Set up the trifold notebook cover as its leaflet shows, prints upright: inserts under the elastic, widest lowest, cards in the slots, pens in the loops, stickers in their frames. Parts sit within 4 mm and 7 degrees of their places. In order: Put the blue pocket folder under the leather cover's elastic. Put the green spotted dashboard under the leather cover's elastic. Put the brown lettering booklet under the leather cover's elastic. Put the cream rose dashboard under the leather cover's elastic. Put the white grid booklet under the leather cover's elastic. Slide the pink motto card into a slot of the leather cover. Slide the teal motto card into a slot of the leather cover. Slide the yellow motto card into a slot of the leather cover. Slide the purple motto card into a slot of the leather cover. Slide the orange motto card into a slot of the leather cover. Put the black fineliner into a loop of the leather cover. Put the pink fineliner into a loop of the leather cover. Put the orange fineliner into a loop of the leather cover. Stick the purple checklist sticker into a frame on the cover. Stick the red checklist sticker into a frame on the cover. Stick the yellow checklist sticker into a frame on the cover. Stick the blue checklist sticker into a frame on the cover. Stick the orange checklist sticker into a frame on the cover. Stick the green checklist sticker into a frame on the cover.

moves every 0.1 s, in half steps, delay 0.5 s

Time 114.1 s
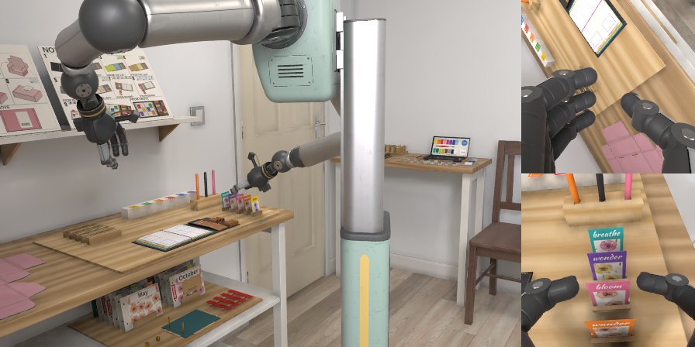C511 R478603709433553552562500579048t500466629i523603629m500532631r477600631e576542618 L407544558507580560504560420022t500521645i523481646m500481646r477481647e443476453

hold
Rt500501500m500498500r500502498
Rt500504500m500495500
Rm500495500
Rm500495500
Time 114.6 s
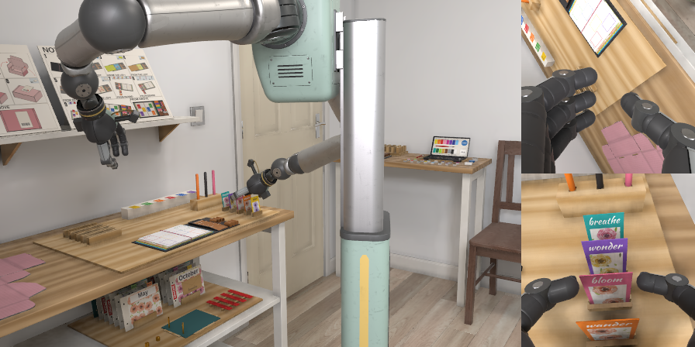C511 R478608709433553553562499579048t500466629i523603629m500532631r477600631e574543618 L407544558506580560504560420022t500521645i523481646m500481646r477481647e443476453

Rt500504500
Ri500499501m500498499
Rt500504499i500495504m500496498r500500499
Ri500494505r500497502
Ri500494505m500495498r500496503
Ri500494505r500498502
Ri500494505
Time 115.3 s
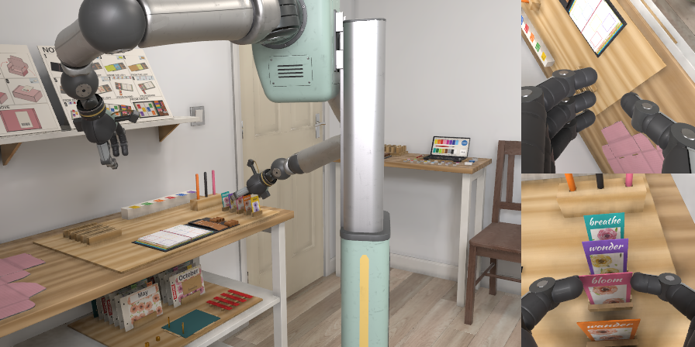C511 R477608709433553553562499579038t500470629i523603629m500526631r477600632e574543618 L407544558507580560504560420022t500521645i523481646m500481646r477481647e443476453

Ri500493505r500501499
Ri500496502
Ri500499500r500499501
R504498501500500503500i500498501r500497502
R506494500503500505500i500495503m500495499
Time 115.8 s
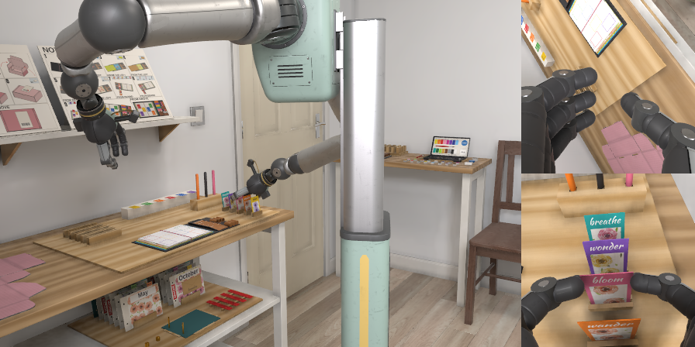C511 R477608709433553553562500579038t500471629i523595635m500526630r477593637e574543618 L407544558507580560504560420022t500521645i523481646m500481646r477481647e443476453

R503484500r500499501
R498470499500500500500t500503499i500498501m500497499r500499500
R493456496495500493500i500502499r500501499
R485446493489500488500i500503498r500502498e512496513
R478448486484500481500i500503498r500499500
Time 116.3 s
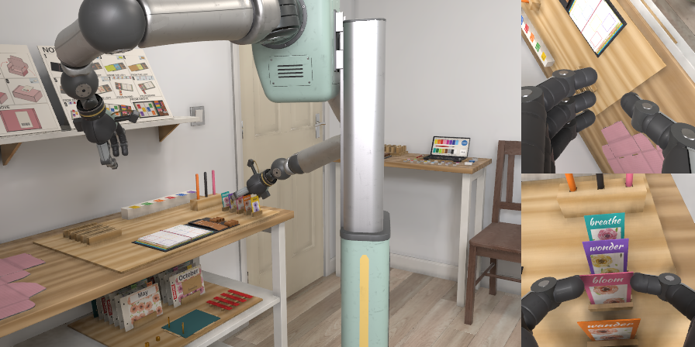C511 R478607709433552553562500579038t500471629i523590639m500526630r477592638e575543618 L407544558507580560504560420022t500521645i523481646m500481646r477481647e443476453

R473454479483500477500
R470464474480498475500i500502499r500499501
R470472471475498473500
R470484471477500472500
R468494470478500470500m500496499
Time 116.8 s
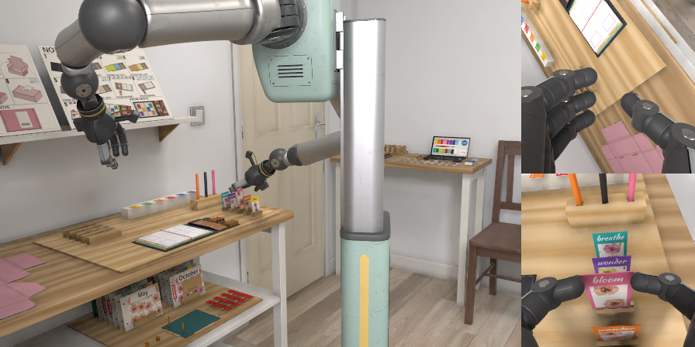C511 R475597708436558550562500579038t500471629i523588640m500526631r477592638e577542619 L407544558507580560504560420022t500521645i523481646m500481646r477481647e443476453

R468506467477500469500i500498501m500495498r500499500
R468514467477502469500t500504498i500497502m500494498r500498501
R463524463475500471500i500496502r500497502
R460532457475498471500i500495503r500495503
R457540452475500471500r500495503
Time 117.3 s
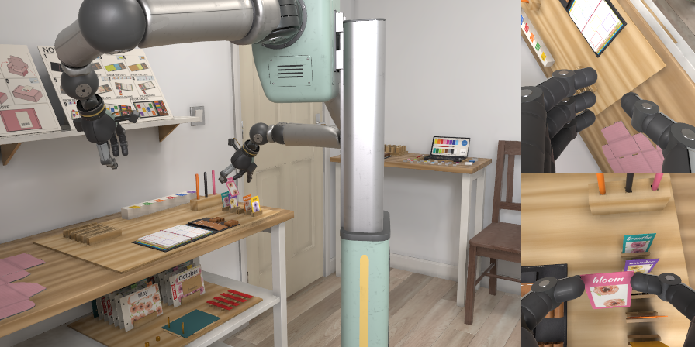C511 R467590700453580537561500579038t500471629i523590639m500526631r477591639e565548630 L407544558507580560504560420022t500521645i523481646m500481646r477481647e443476453

R459544456475500471500i500496502
R460546457475500471500i500498501m500495498r500498501
R457548458475500471500t500502499i500501499m500496499r500501499
R459546459478500470500t500503499i500504498r500503498
R459546459478500473500i500505497r500505497
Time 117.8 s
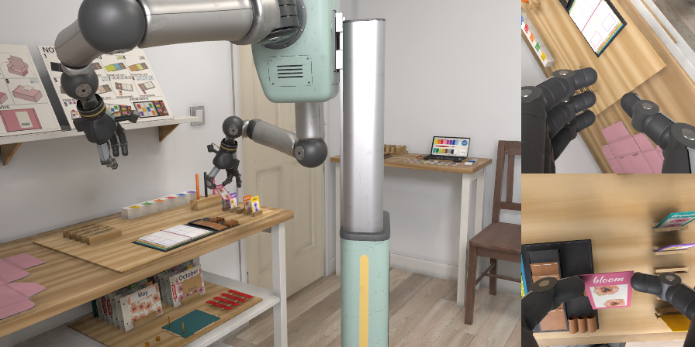C511 R457596690478596518562500579038t500471629i523586641m500527631r477586641e529554624 L406544558507580560504560420022t500521645i523481646m500481646r477481647e443476453

R469536468483500480500i500505497
R478524476487500484500
R489514485492500491500t500502499r500502499
R492510491494500495500
Ri500501499
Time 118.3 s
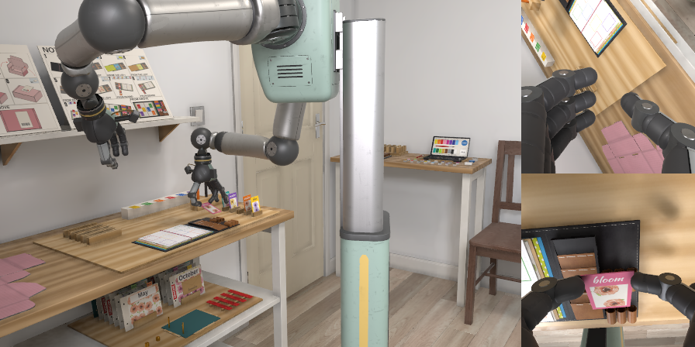C511 R446609677506600496562499579038t500471629i523586641m500527631r477586641e511551631 L407544558506580560504560420022t500521645i523481646m500481646r477481647e443476453

Rr500501499
hold
hold
R508498499509500505500
R514498496516498512500
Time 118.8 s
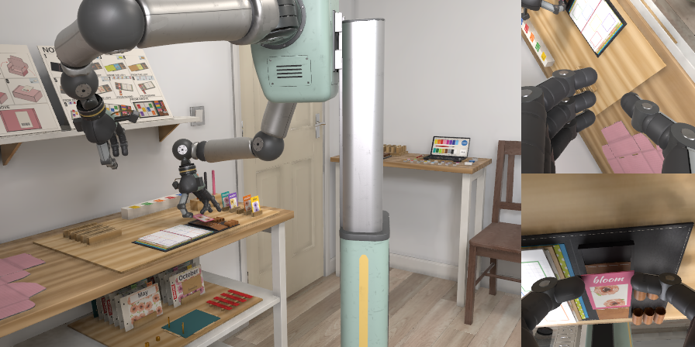C511 R441615672517598487562500579038t500471629i523589639m500527631r477590639e505549635 L407544558506580560504560420022t500521645i523481646m500481646r477481647e444476453

R512502495512498508500
R506506500505500504500
R502508501
hold
R504502501
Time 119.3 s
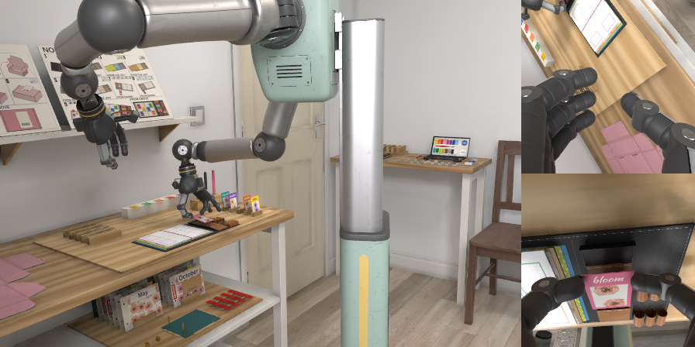C511 R443615672513599493561497579038t500471629i523590638m500527631r477591638e510551634 L406544558507580560504560420022t500521645i523481646m500481646r477481647e443476453

R508500499
R508500494
R505500491
R507502492
R508502497
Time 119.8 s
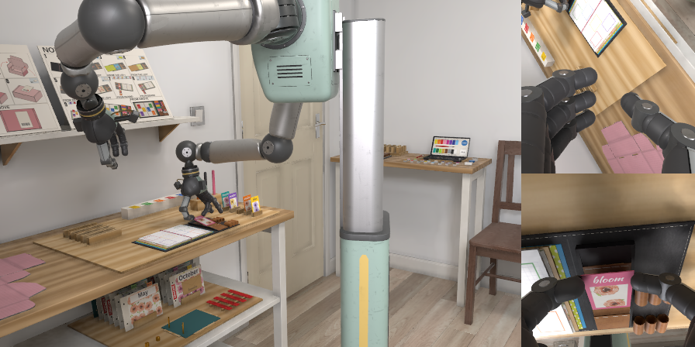C511 R443617672512599495561497579038t500471629i523590638m500527631r477591638e512552635 L406544558507580560504560420022t500521645i523481646m500481646r477481647e443476453

R511502496
R512502495498500499500
R512502492497500497500e491496498
R511502494497500495500e487496500
R507500498e492498501
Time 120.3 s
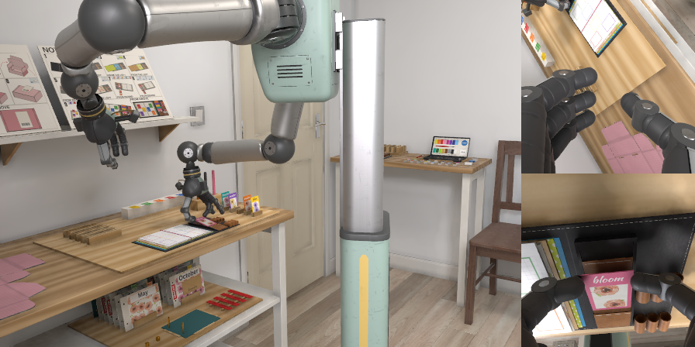C511 R445617670512599495561497579038t500471629i523590638m500526631r477591638e514552633 L407544558507580560504560420022t500521645i523481646m500481646r477481647e443476453

R504500498
hold
hold
R507502498497500497500
R511504494495500496500t500502500
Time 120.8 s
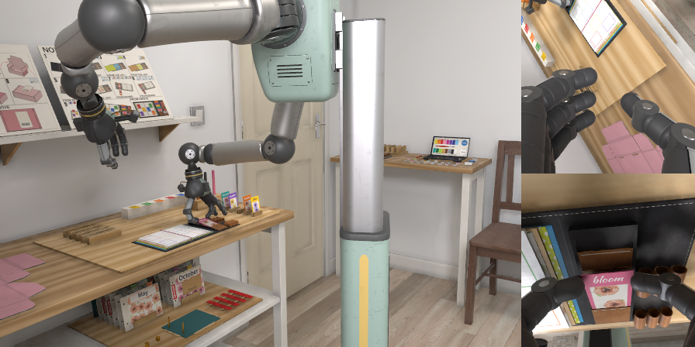C511 R447618669515599493561496579038t500471629i523590638m500526631r477591638e513552632 L407544558507580560504560420022t500521645i523481646m500481646r477481647e443476453

Rt500501500m500499500
Rt500499500m500501500
hold
Rt500498500m500502500
Rt500497500i500506496m500503500r500505496
Rt500498500i500508495r500508494
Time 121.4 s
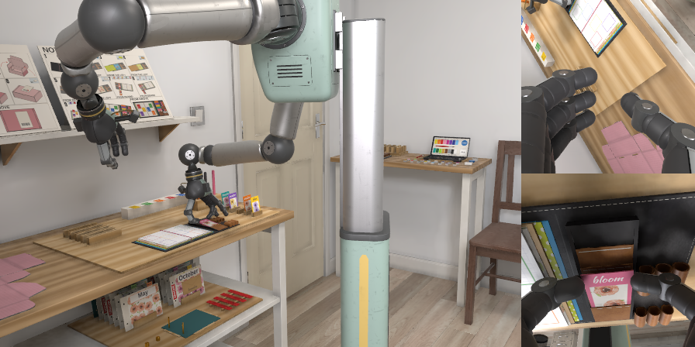C511 R448619667517598491561497579038t500471629i523590638m500526631r477591638e513552631 L407544558507580560504560420022t500521645i523481646m500481646r477481647e443476453

Ri500510493r500508494
Ri500507495r500507495
Ri500505496
Rm500500499r500503497
Rr500502499
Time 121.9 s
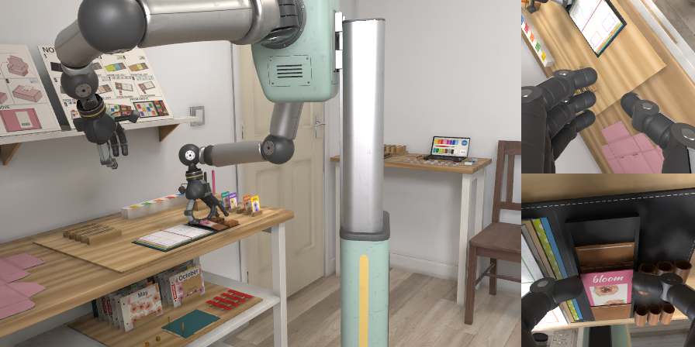C511 R448619667517598491561497579042t500469629i523593636m500529631r477593636e513552631 L407544558507580560504560420022t500521645i523481646m500481646r477481647e443476453

R502498501
R499492504500500503500
R496488507502500507500t500503500m500498500
R492490509505500510500t500507500m500495500
R490496512505500510500t500510500m500492500
R490500512502500510500t500512500m500490500
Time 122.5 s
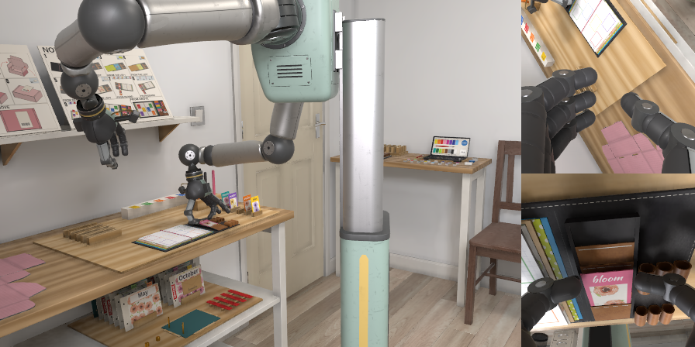C511 R448619668517598491561497579044t500468629i523603629m500529630r477603629e513552631 L407544558507580560504560420022t500521645i523481646m500481646r477481647e443476453

R491502511502500507500t500510500m500490500
R495506509502500504500m500495500
R499510504t500499499m500496500
R510510495t500500499
R520504486t500501499m500498500
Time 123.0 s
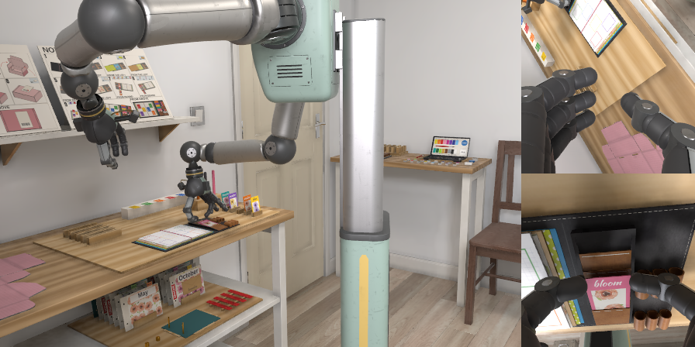C511 R445617670509599494561499579028t500476629i523603629m500523630r477603629e514552632 L407544558507580560504560420022t500521645i523481646m500481646r477481647e443476453

R524502481t500500499m500498499
R526500483t500502499i500497503m500495498r500496503
R519500487t500499500i500500499m500500501r500500499
R512500492t500502500i500499500m500498500r500499501
R508502497i500502498m500502501r500503498
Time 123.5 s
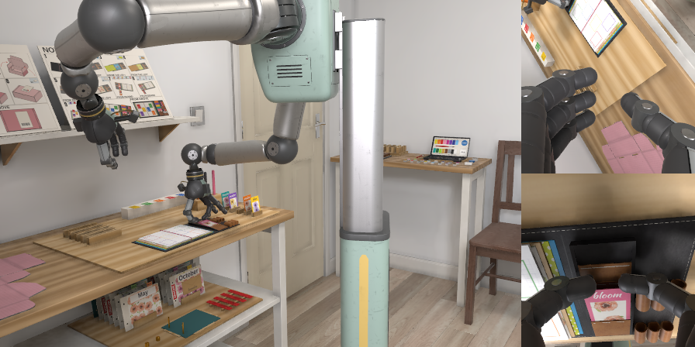C511 R446619670507600495561500579017t500481629i523603629m500516630r477603629e517553633 L407544558507580560504560420022t500521645i523481646m500481646r477481647e443476453

R508502497
Rt500501500
hold
Rm500501501
hold
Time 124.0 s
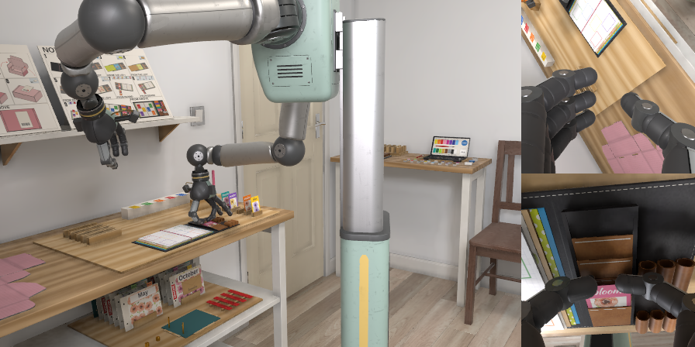C511 R450620666507600495561500579013t500482629i523601630m500513630r477602630e521553629 L407544558507580560504560420022t500521645i523481646m500481646r477481647e443476453

R503496500500500503500t500498500m500504501
R506482502505500507500t500495500m500508501
R507466504509500513500t500491501m500510500
R510452506514500520500t500489500m500510499
R512444510517500523500t500488500m500510499
R514442517520500525500t500490500m500508500
